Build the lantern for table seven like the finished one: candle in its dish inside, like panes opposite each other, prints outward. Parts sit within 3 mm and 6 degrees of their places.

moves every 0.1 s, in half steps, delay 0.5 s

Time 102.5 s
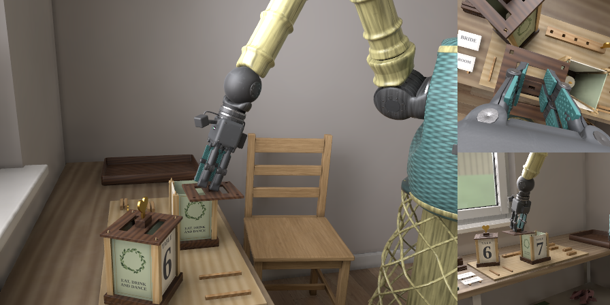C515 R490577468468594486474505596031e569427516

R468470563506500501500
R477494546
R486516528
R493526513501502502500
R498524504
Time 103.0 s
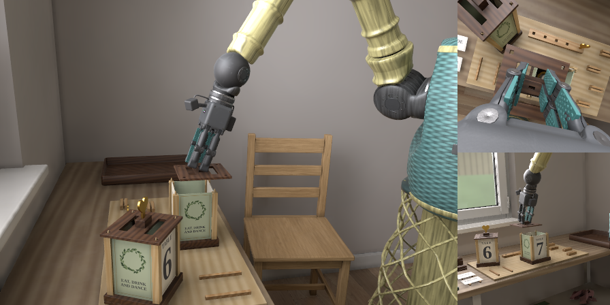C515 R481567486467594490475502597031e569423531

R502514499501500502500
hold
hold
R503512500
R502528499
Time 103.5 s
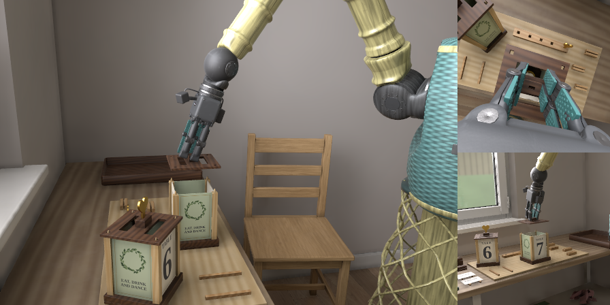C515 R477571493466594492476500597031e566425533

R502536499
R502534499
R503530500
R503526500
R502522499
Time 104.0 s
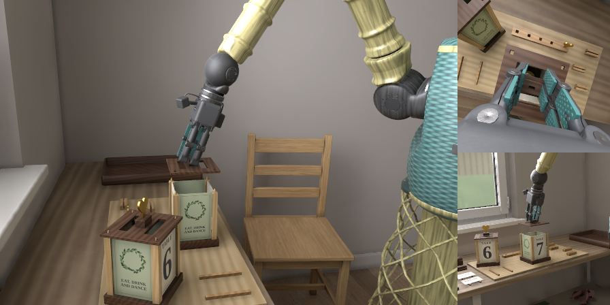C515 R477574493466594492476500597031e564426530

R500518500
R500514500
R502512499
hold
hold
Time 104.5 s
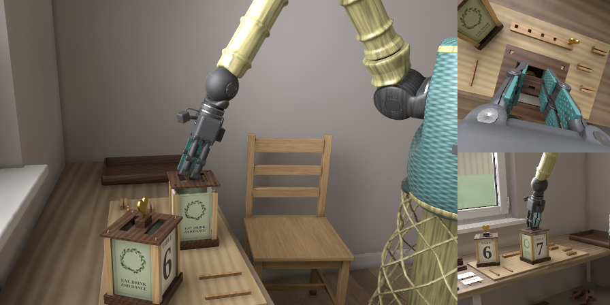C515 R477582493466594492476500597031e560430526

R501502502
hold
hold
hold
hold
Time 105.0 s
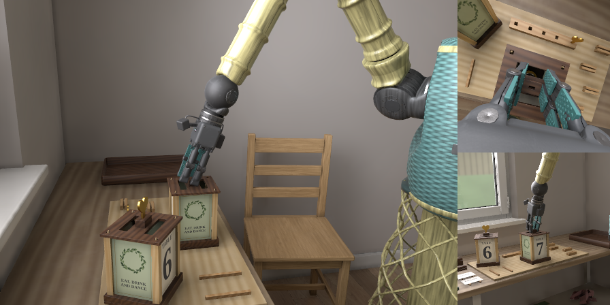C515 R477585492466594492476500597031e559431524

R500502500500500500515
hold
hold
hold
R502490499
R502474499
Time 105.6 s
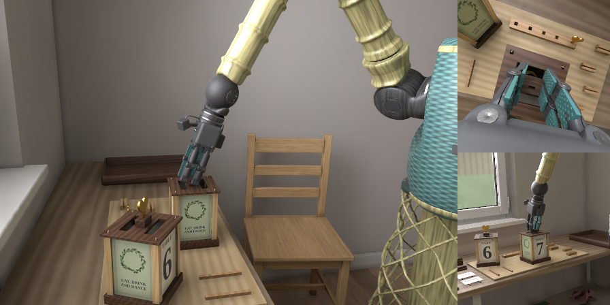C515 R477585493466594492476500597031e559431524

R500464500500502500500
R497462502500504500500
R492472503500508500480
R486484505500512500500
R479492509500520500500
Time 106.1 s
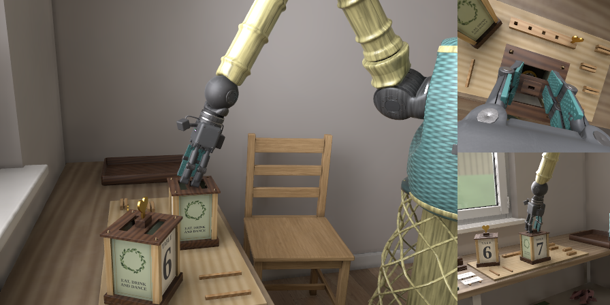C515 R477584493466594492476500597046e560430525

R471498512500528500500
R459502516501538502500
R449506522503550500500
R440510527501558502500
R435518528501560502500e475550423
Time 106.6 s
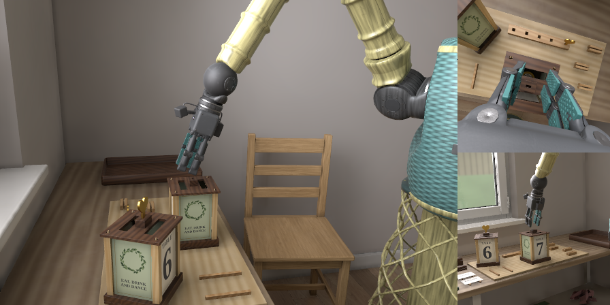C515 R475577494465594494483500599026e563428525

R435524530501562502500
R435532530501562502500
R435538528501562502500
R435544528502562503500
R437550529502562503500
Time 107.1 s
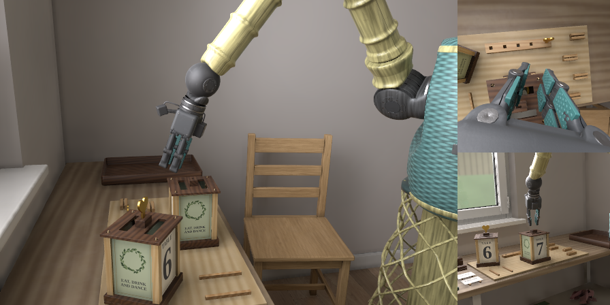C515 R462578500466593510527499596026e560437506

R437558529501562502500
R442558527500556503500
R452554522500548503500
R465544517501536502500
R480540510501520502500
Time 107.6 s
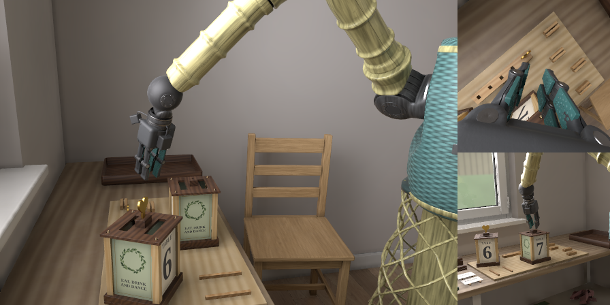C515 R444588507477593528576499565026e547460488

R491536505501510502500
R497530502
R500520500
hold
R503500500
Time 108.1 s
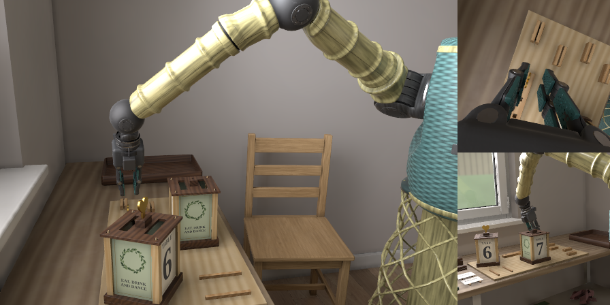C515 R431603513491593536597499526026e534483485

hold
hold
R503516500
R504532499498498501500
R504536499
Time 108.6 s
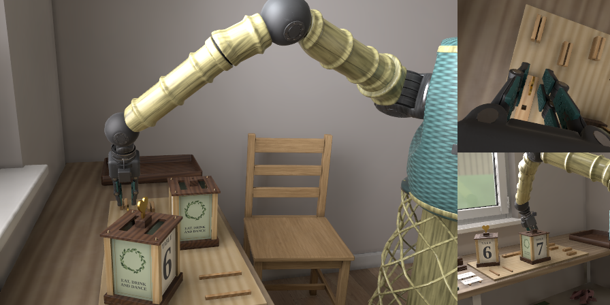C515 R430609513492593537597500523026e533487484

R502530499
R502516499
R503504500
hold
R502498499500500500474
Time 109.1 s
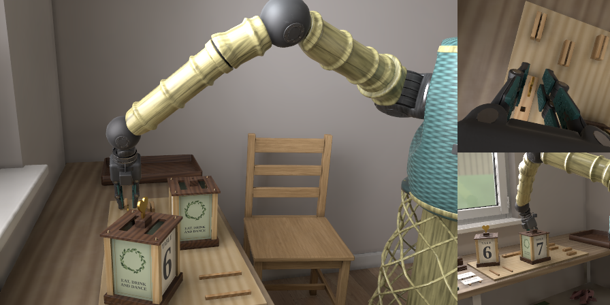C515 R430614513491593536597500524026e532489484

hold
hold
hold
hold
hold
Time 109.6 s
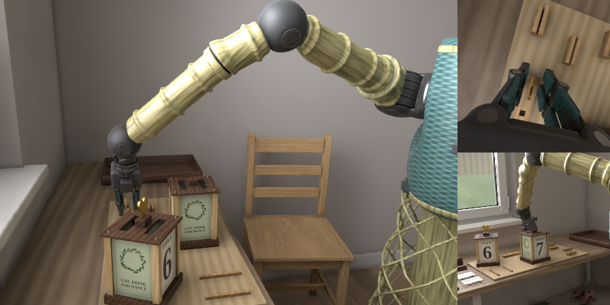C515 R430617513491593536597500524026e531491484

R501488502
R501472502
R502458499
R504456499
R508448497e516462505
R515428493e527446502
R533412487e542432492
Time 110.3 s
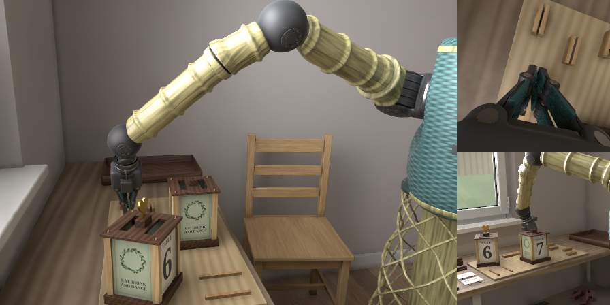C515 R430615513491593536597500524003e532489484

R552408479e558426483
R568414473e567426478
R575420469
R579428469
R585434466
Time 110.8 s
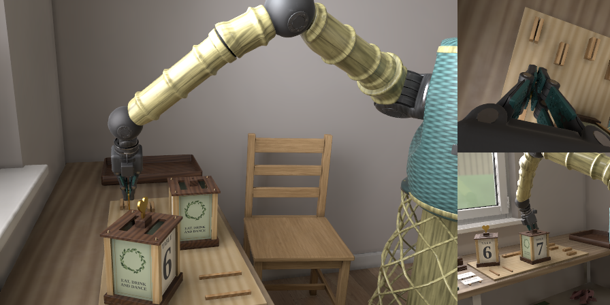C515 R433600513491593536597500525003e539476484

R589440464
R589446464
R579456469
R564468475
R551482481
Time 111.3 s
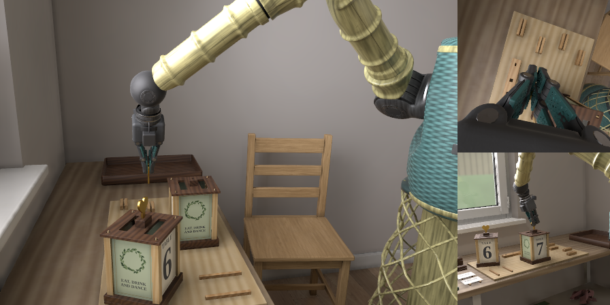C515 R454577505490593536597501525003e559457478

R541492484
R533504487
R524522489
R515530493
R506526498
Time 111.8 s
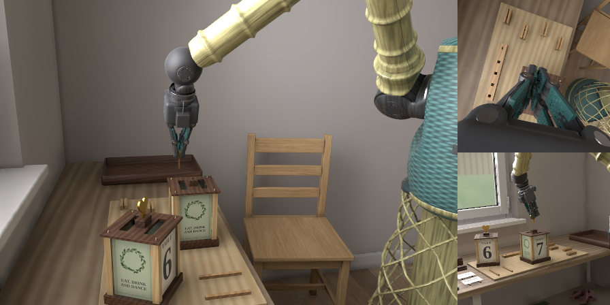C515 R472567498490593536597501525003e578446473

R500514500
hold
hold
hold
R503506500
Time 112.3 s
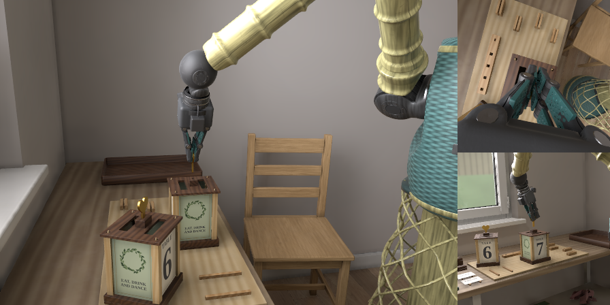C515 R479571495491593536597500524003e581447470

R503514500
R500518500
R500518500
R500518500
R502516499
R502510499
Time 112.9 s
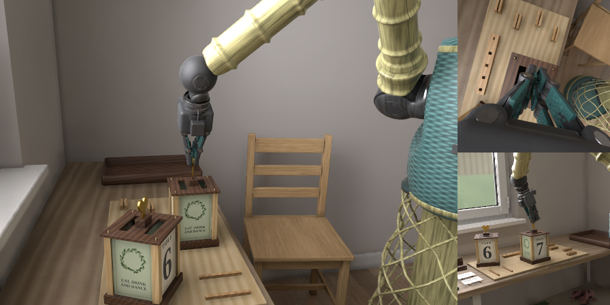C515 R479574495491593536597500524003e580448470

hold
hold
R500504500502500499514
hold
hold
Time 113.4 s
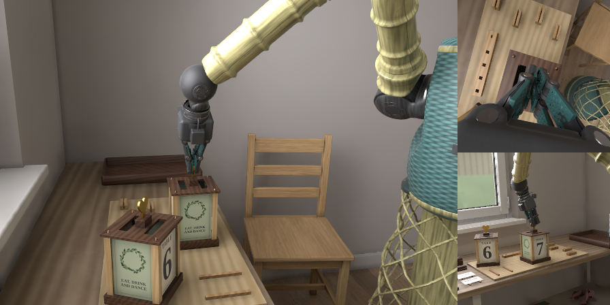C515 R479578495491593536597500524003e578450469

hold
R501488502
R501470502e508482514
R502448499
R500426497
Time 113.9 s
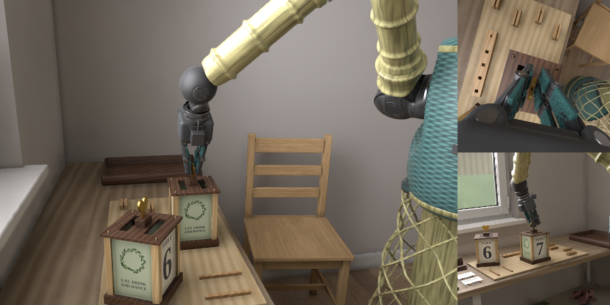C515 R479578495491593537597500524020e578451468

R503412490500500500540
R505406484500502500540
R507408477500502500540
R508414474500500500527
R506428475
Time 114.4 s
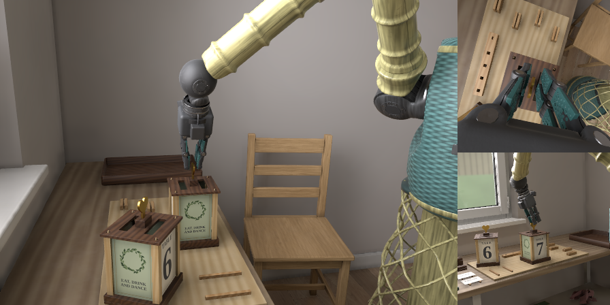C515 R479570495491593537597500524020e582446471

R504450482
R501472489
R500490497
hold
hold
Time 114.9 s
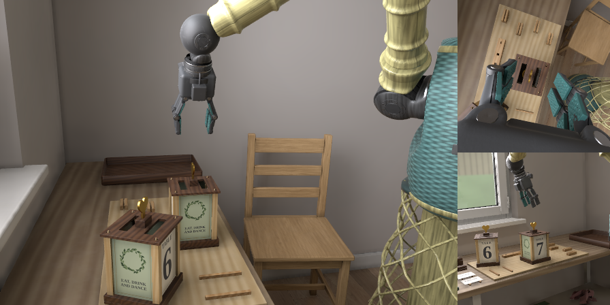C515 R480546490491593536597500524070e593438473

hold
hold
hold
R502498499
hold
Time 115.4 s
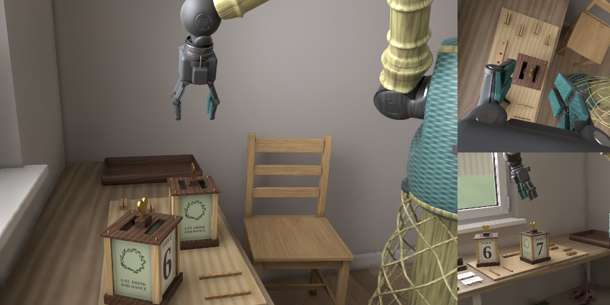C515 R481541488491593537597500524070e595437474

hold
hold
hold
hold
hold
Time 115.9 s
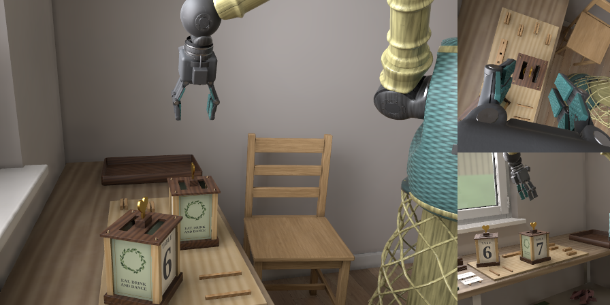C515 R481541488491593537597500524070e595437474

hold
hold
hold
hold
hold
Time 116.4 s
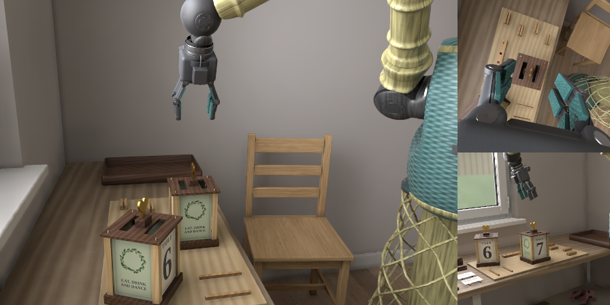C515 R481541488491593537597500524070e595437474

done
